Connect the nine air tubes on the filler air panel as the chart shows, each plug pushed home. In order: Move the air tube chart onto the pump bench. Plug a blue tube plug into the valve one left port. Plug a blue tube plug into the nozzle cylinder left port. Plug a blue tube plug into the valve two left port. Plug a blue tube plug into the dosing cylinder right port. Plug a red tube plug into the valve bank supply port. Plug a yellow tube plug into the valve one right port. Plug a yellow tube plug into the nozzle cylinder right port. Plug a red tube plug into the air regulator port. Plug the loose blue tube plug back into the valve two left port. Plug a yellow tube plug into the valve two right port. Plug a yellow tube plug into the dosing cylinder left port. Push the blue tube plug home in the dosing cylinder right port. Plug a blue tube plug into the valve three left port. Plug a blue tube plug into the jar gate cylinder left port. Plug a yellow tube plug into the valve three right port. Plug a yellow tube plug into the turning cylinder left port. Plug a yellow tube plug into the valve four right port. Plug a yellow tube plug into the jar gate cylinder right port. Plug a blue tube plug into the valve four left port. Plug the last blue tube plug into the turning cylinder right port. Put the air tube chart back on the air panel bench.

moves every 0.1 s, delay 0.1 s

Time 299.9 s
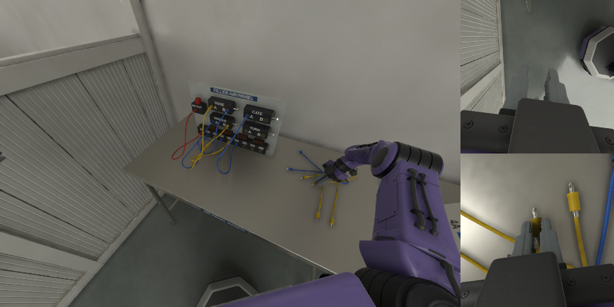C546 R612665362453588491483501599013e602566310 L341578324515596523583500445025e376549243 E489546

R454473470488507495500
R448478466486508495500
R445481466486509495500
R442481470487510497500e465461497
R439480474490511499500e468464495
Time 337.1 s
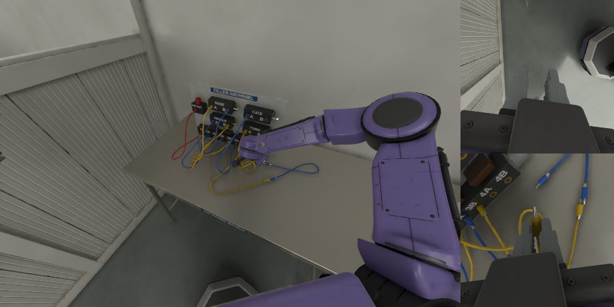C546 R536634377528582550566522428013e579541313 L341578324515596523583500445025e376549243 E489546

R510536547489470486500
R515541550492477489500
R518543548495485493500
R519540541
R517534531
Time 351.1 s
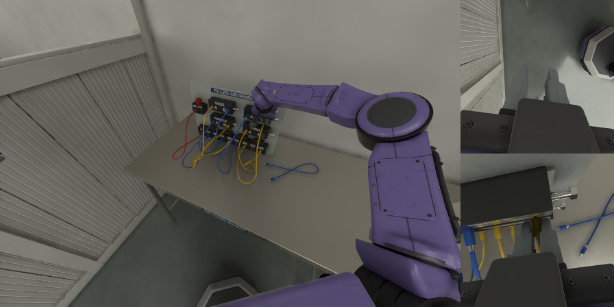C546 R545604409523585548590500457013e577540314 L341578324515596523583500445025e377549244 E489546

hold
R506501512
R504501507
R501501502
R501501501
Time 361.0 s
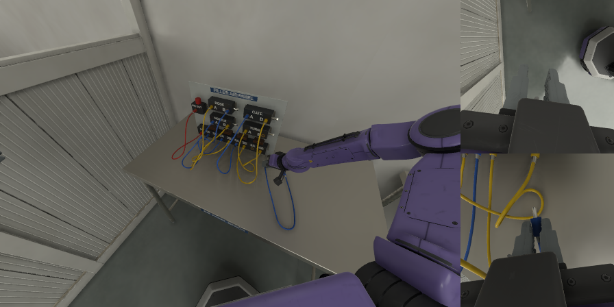C546 R545646379463576553590544500013e599542305 L341578324515596523583500445025e376549243 E489546

R483508562503508512500
R480512554505511509500
R476517543507514504500
R476519531507517501500
R479518520505517499500e478527515
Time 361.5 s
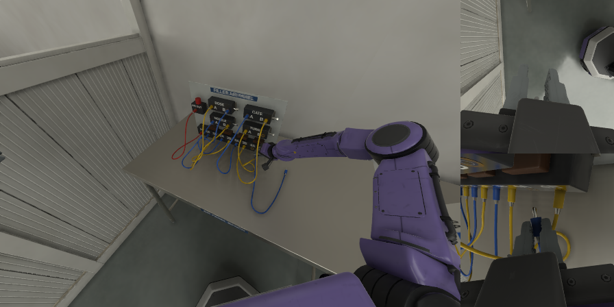C546 R537650401459569560582557491013e593557314 L341578324515596523583500445025e376549243 E489546

R485514513502516499500e481517510
R491509508500514500500e482508508
R496506506498512501500e482500506
R498503504497510502500e484497505
R499503503496509502500e485496504
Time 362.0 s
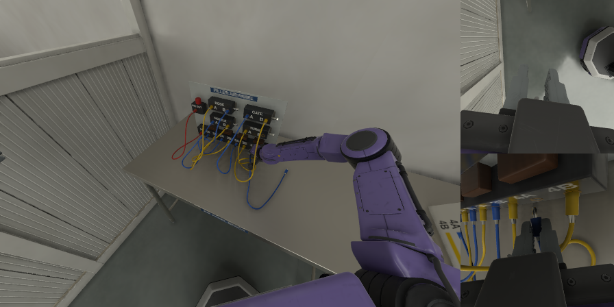C546 R531655407472567569579557477013e585563318 L341578324515596523583500445025e376549243 E489546

R500502503496509502500
R499501502497507501500
R500501502
hold
R500500501500501500500
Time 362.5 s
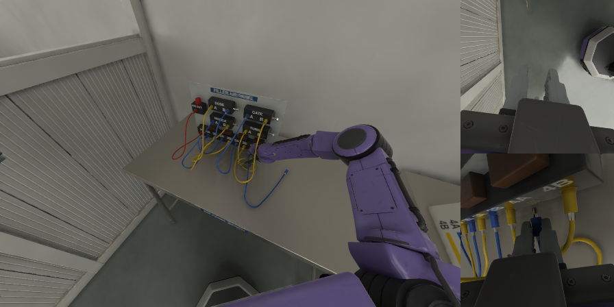C546 R531656408478570568575557466013e580562320 L341578324515596523583500445025e376549243 E489546

hold
hold
hold
hold
hold
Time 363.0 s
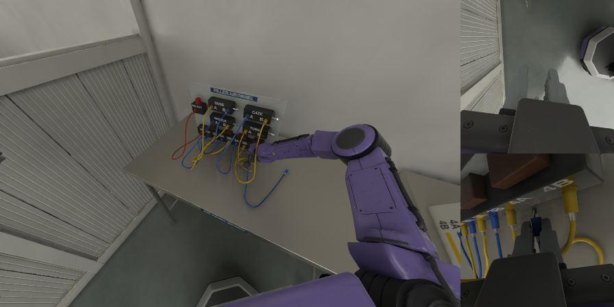C546 R531656408478570568574557465013e580562320 L341578324515596523583500445025e376549243 E489546

hold
R501501501503502499500
R502501503505504498500
R503501505506504498500
R504500508
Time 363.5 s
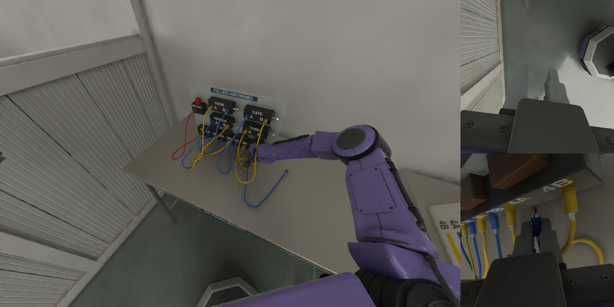C546 R531656408480569570574557465013e580563320 L341578324515596523583500445025e376549243 E489546

R504500509
R505500511
R505500511
R506500512
R507500514
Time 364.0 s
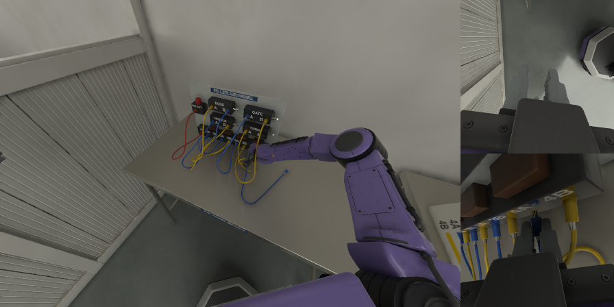C546 R532656411482566573574558466013e580565320 L341578324515596523583500445025e376549243 E489546

R507500514
R507501515
R507501515
R507501514
R506500510
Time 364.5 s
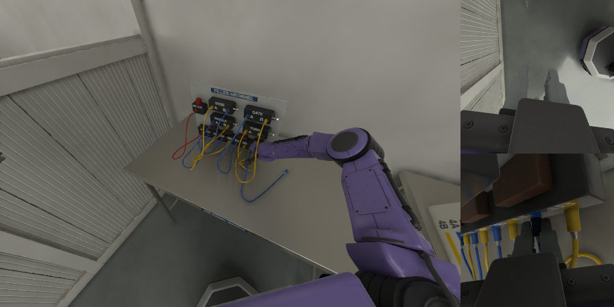C546 R534656414481567572574558466013e579565321 L341578324515596523583500445025e377549244 E489546

R503500506
R501500501
R500500500
hold
hold
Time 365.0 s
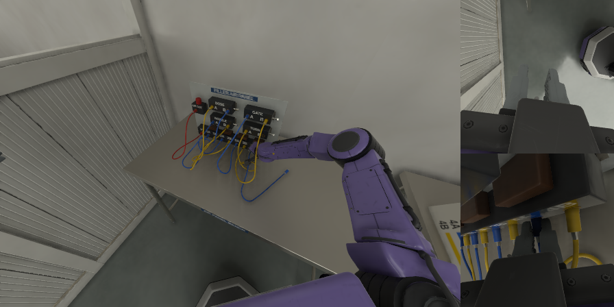C546 R533656413481566572574558466013e580565320 L341578324515596523583500445025e377549243 E489546

hold
hold
hold
R501500500500501499510
hold
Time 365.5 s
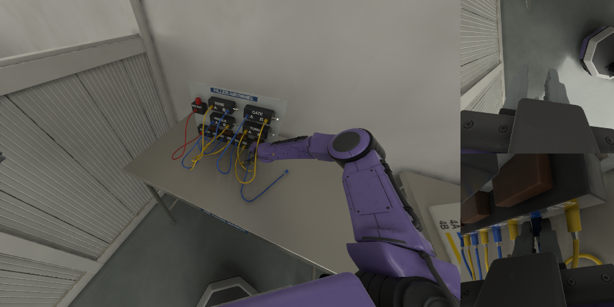C546 R533656413482566573574558466013e580565320 L341578324515596523583500445025e376549243 E489546

hold
R500500500500500500500
R501499498500500501500
R506492493503502504500
R513483488506503507500
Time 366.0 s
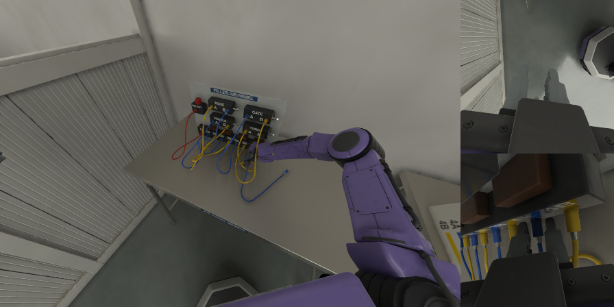C546 R534656413482566573574558466023e579565320 L341578324515596523583500445025e376549243 E489546

R519480486505498508500
R524481485503492507503
R529487483502490501500
R534493479503494494500
R538499475505503485500
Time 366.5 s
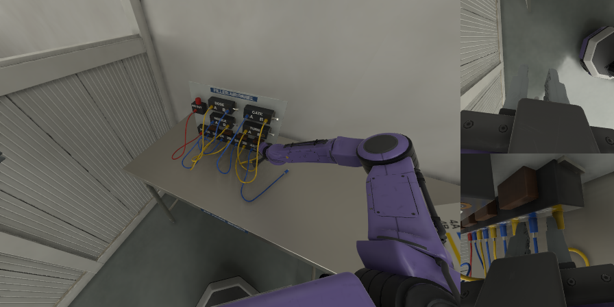C546 R541650407474561575572564472026e594565315 L341578324515596523583500445025e376549243 E489546

R541501472507511479500e511486491
R545504470502516475500e498480497
R548507470495518474500
R550508471485518477500
R551510473479518480500
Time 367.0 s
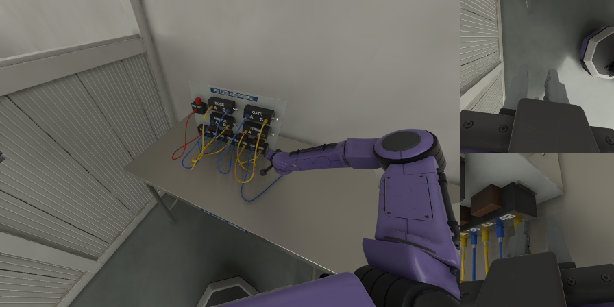C546 R557651397501562578582545463026e599559311 L341578324515596523583500445025e376549243 E489546

R550510474475519484500
R548510474473520486500
R544511475473520489500
R538514477474519492500
R527518483480514495500
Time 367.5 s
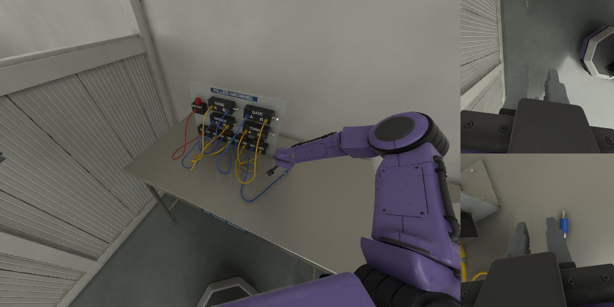C546 R575655388531580552575513436026e591550313 L341578324515596523583500445025e376549243 E489546

R517521489487509497500
R508517494
hold
hold
hold
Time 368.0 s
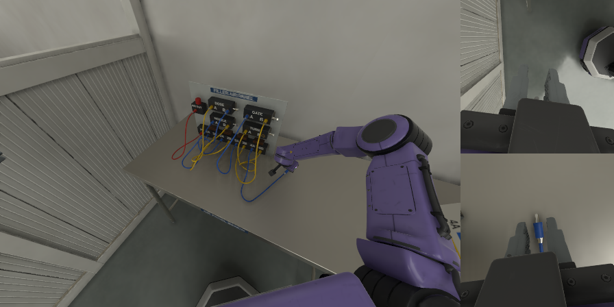C546 R581661384539585537569500427026e588553315 L341578324515596523583500445025e376549243 E489546

hold
hold
R498505499500501500500
R497510498500502500500
R496515498
R497517498501502499500
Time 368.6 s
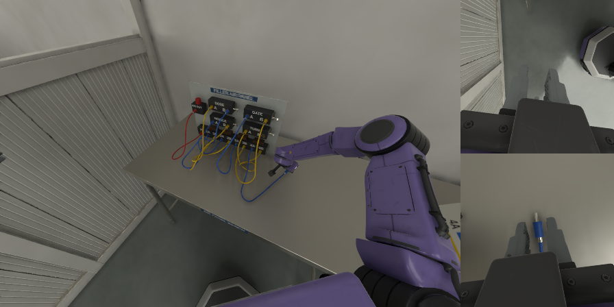C546 R581662384539585536568500427026e587553315 L341578324515596523583500445025e376549243 E489546

R498517499
R499517499
hold
hold
hold
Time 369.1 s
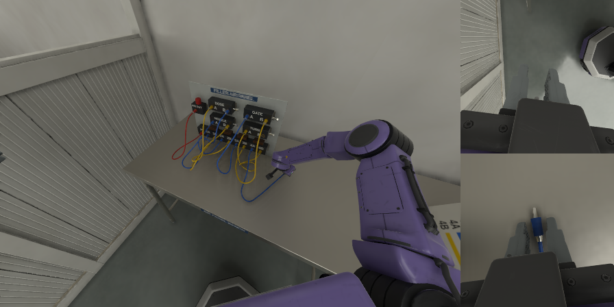C546 R580668383541584536567500426026e585558317 L341578324515596523583500445025e376549243 E489546

R500501500
hold
hold
R500500500500500500475
hold
hold
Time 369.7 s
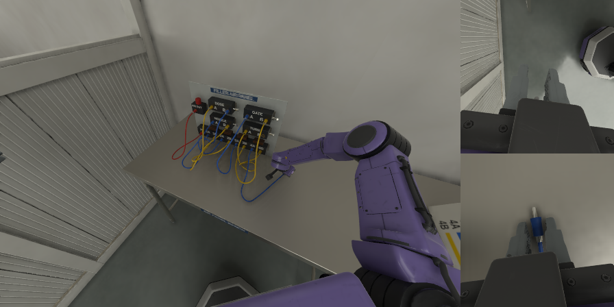C546 R580669383540584536567500426013e585558318 L341578324515596523583500445025e376549243 E489546

hold
R500499500
R499492500
R497483501500500501500
R493468502501499502500
R488456503503498503500
R480444504507495507500
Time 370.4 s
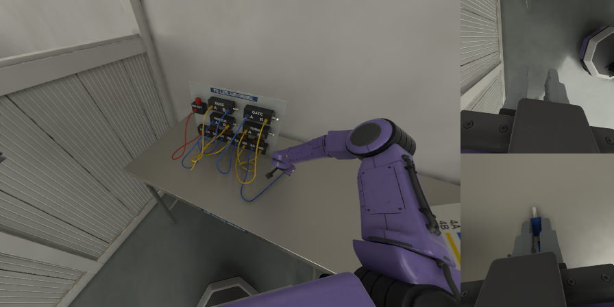C546 R579665384540584537567501426013e585555316 L341578324515596523583500445025e376549243 E489546

R473437504511493511500
R465433504515490516500e537467466
R459432503518487520500e543474462
R454433502520485524500e548485460
R451434502521484527500e550495460
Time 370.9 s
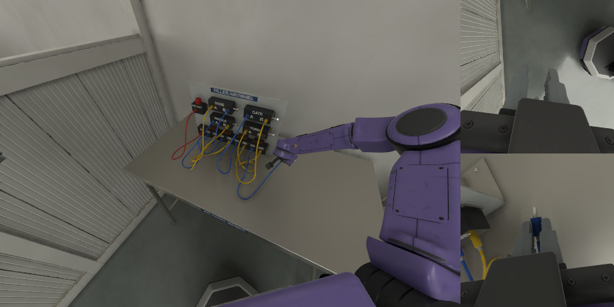C546 R569643385524583551572520434013e595542307 L341578324515596523583500445025e377549243 E489546

R449440501520483529500e550509463
R448450503519482529500
R453469514516483526500
R460488528513485522500
R472507539508490515500
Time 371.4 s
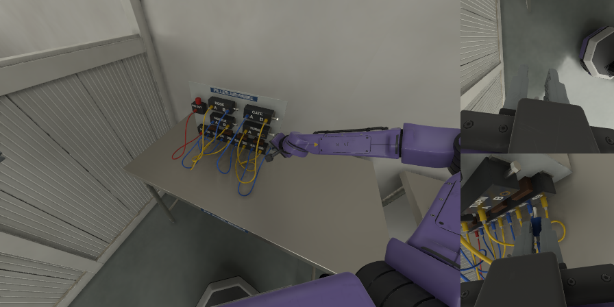C546 R550621386484569571569559459013e612544295 L341578324515596523583500445025e376549244 E489546

R482518544505494509500
R489521539
R493519531
R496513519
hold
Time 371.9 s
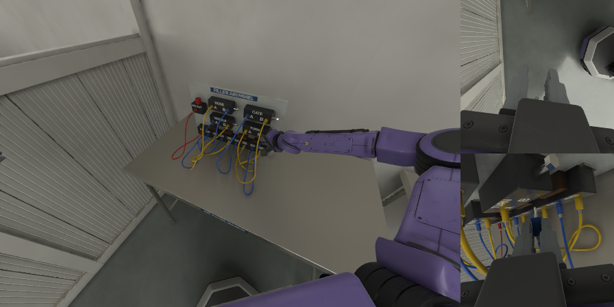C546 R542625400469560573564570470013e608552303 L341578324515596523583500445025e376549243 E489546

hold
hold
hold
hold
hold
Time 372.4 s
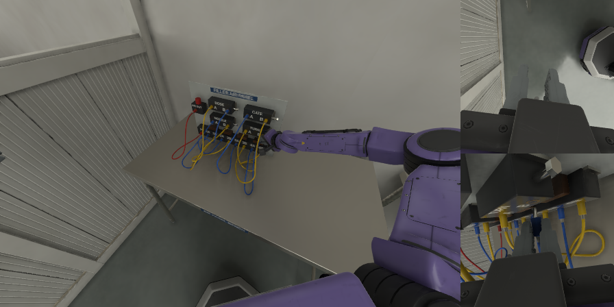C546 R542627403468560574564571470013e606554305 L341578324515596523583500445025e376549243 E489546

R500500500
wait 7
R501500502500499500500
R502500504
R504500507
R504499508
R505499509
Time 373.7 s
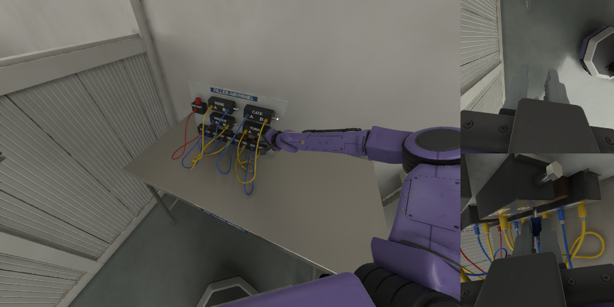C546 R542627404468560573564571470013e605553306 L341578324515596523583500445025e376549243 E489546

R505499510
R506500511
R507500513
R507500514
R507500515
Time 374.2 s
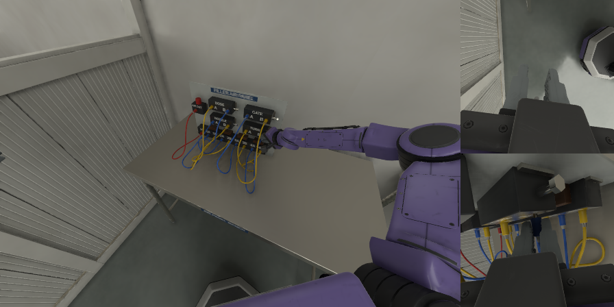C546 R544627407467560573564571471013e603552308 L341578324515596523583500445025e377549244 E489546

R508500515
R507500515
hold
R506500512
R504500507
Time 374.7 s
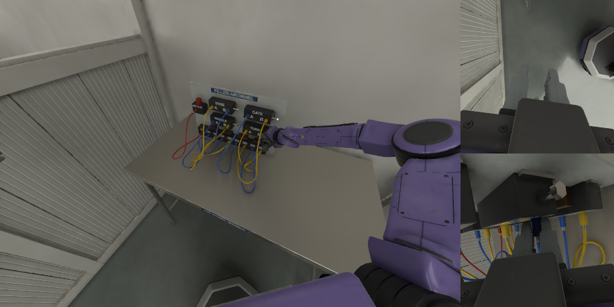C546 R545627409466561572564571471013e601551310 L342578324515596523583500445025e377549245 E489546

R501500502
R501500501
hold
hold
hold
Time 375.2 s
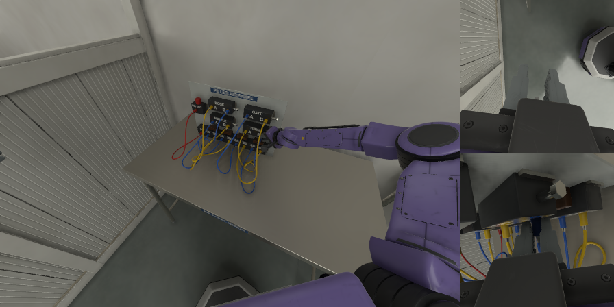C546 R544627408467560573564571471013e602552307 L341578324515596523583500445025e376549243 E489546

hold
hold
R501500502500500500512
hold
R501500501
hold
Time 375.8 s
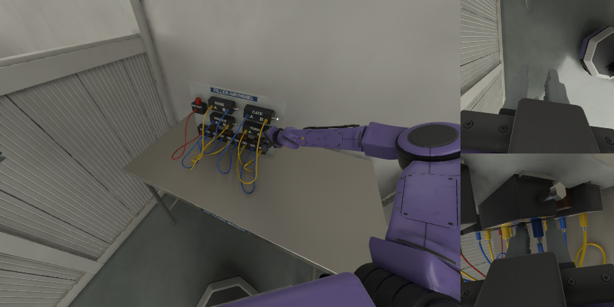C546 R544627408467560573564571471025e602552307 L341578324515596523583500445025e376549243 E489546

R501498496
R508486481500501500500
R515473465500504499522e530485469
R523464458498511498500e530477463
R527463460495520496500e520473467
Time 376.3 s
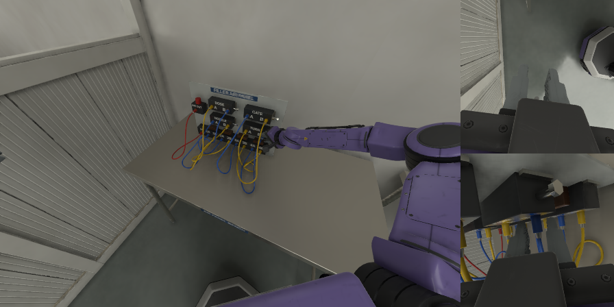C546 R546625404468560573564570470040e606550304 L341578324515596523583500445025e377549243 E489546

R529467469492528495500
R530471478490534494500
R530474483489536494500
R531475484488538494500
R531475483487539496500
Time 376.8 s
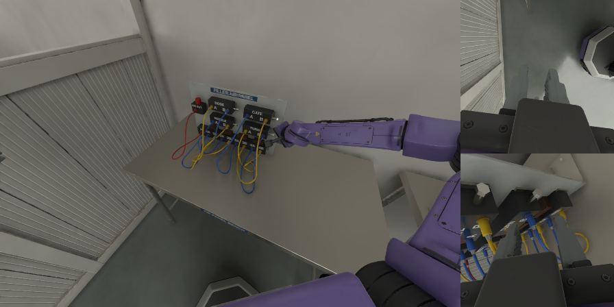C546 R557612393496567574554564445047e608539295 L341578324515596523583500445025e376549243 E489546

R531475481487540497500
R530475480487540499500
R528475480487540500500
R526474480487539502500
R525474480487539503500
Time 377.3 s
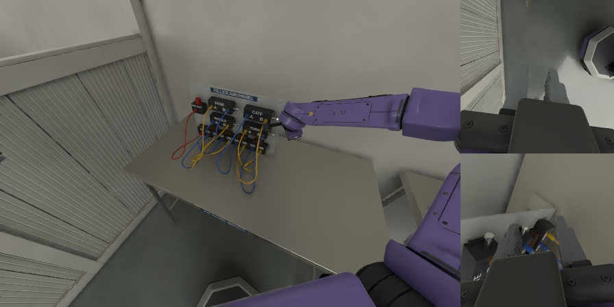C546 R568603387531577555521551417047e598529295 L341578324515596523583500445025e376549243 E489546

R524474480488540505500
R524474479488540506500
R523475479489540508500
R522475480490540509500
R521474480491540510500
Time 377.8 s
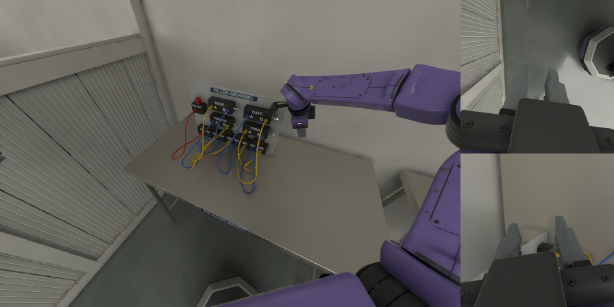C546 R578594379546586522473537411047e591525296 L341578324515596523583500445025e376549243 E489546

R520474481492540510500
R519474481493541511500
R518474482495541511500
R518474483496541512500
R517474484497540512500
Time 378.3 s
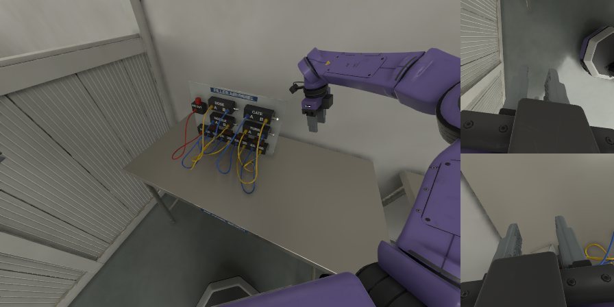C546 R586584372537593491428522434047e589524297 L341578324515596523583500445025e376549243 E489546

R516475485499538512500
R514477487500534511500
R512482490501528509500
R509486492500521507500
R506492495500513504500
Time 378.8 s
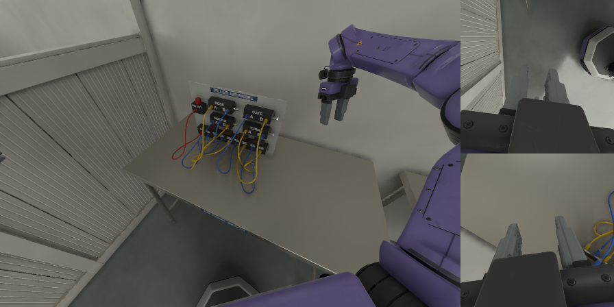C546 R591575367514596477403508475047e591525296 L341578324515596523583500445025e376549243 E489546

hold
hold
hold
hold
E498500
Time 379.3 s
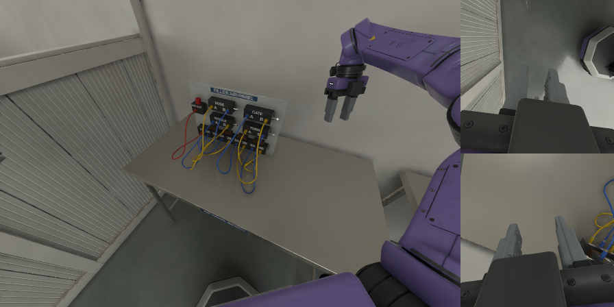C546 R593573366508597476401505487047e593525295 L341578324515596523583500445025e376549243 E489546

R500500500 E481498
E452493
E421488
E403486
E409487
E435491
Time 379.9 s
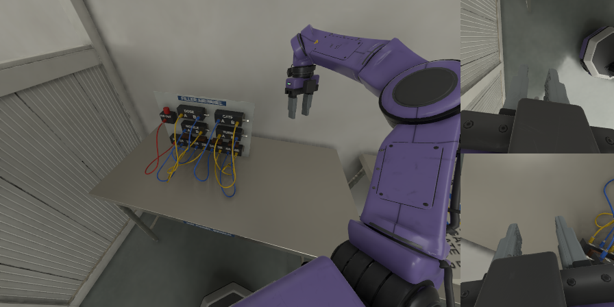C544 R558574383514597479407505463047e575526314 L324579281509596526594500466025e378550212 E475544

hold
hold
hold
hold
hold
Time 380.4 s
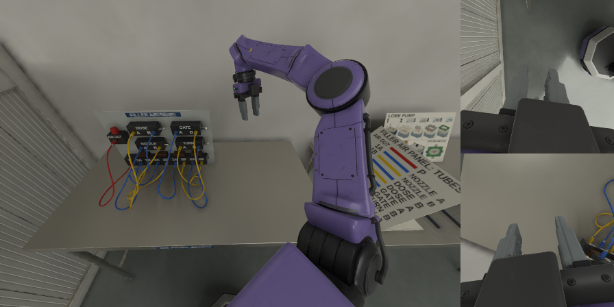C542 R523574391518597482418505443047e555526328 L318579240503596527599500488025e385550184 E462542

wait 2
B500500505
B500500515
B500500528
R498499499 L499500498 B500500540
L499501497 B500500551
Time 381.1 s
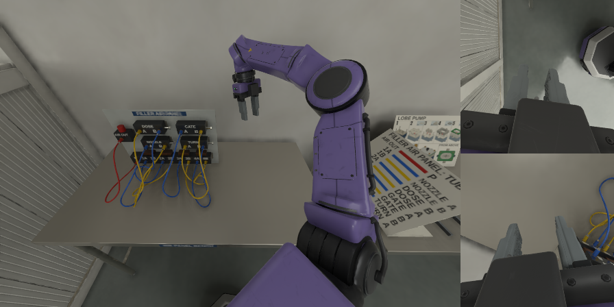C542 R523575391518597482418505443047e556526327 L318579239503596527599500488025e384550185 E462542

R497499499 L499501497 B500500560
L499500497 B500500569
B500500575
R499500499 L500499498 B500500581
B499500584
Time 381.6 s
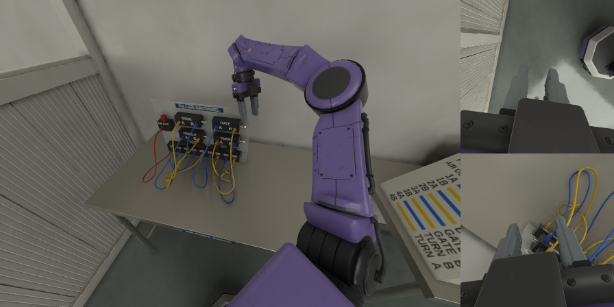C542 R522574391518597482418505443047e557526327 L318579239503596527599500488025e384550186 E462542

B499500586
R500499499 B499500585
B500500583
B500500578
B500500573
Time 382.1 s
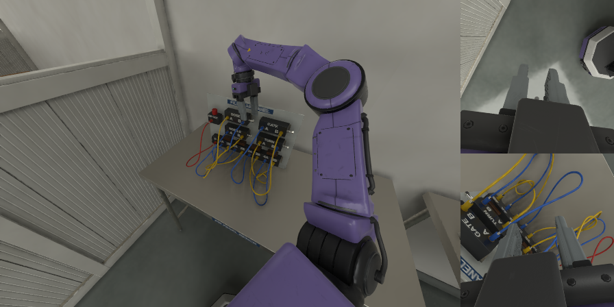C542 R522574391518597482418505443047e557526327 L318579239503596527599500488025e385550187 E462542

B499500565
B499500557
R502500500 L501500500 B500500546
L501500501 B500500535
R502501501 L501500503 B500500522
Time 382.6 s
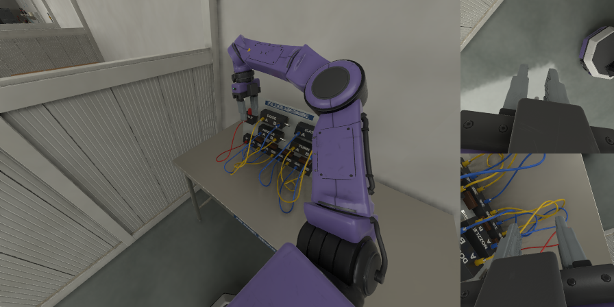C542 R522574391518597482418505443047e555526328 L318579239503596528599500488025e385550185 E462542

B499500510
R503500501 L502499503 B495500503
B487500500
R503499499 B477500501
L502498497 B466500502
